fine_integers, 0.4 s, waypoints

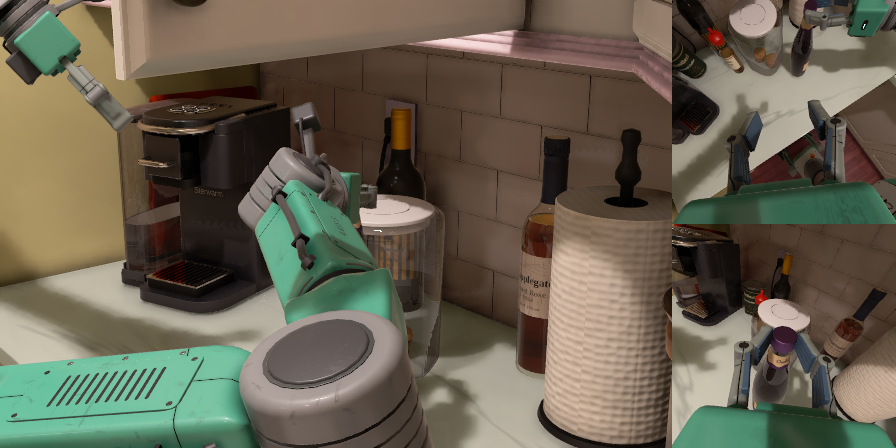R 574 -231 277, 83 51 -22, 52 -85 0, 30. L 418 -23 359, 51 -40 -77, -49 -86 12, 58. Base. Camera -184 -992 560, 67 69 -28, 71 -70 -1
57364,-23148,27672,-21415,-6067,-17050,2963,41776,-2330,35883,26370,-6364,9019,5796,0,0,0

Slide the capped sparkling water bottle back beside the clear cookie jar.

64771,-29434,27816,-22779,-3716,-18280,19,41710,-2268,35902,26365,-6363,9027,5796,1,1,0
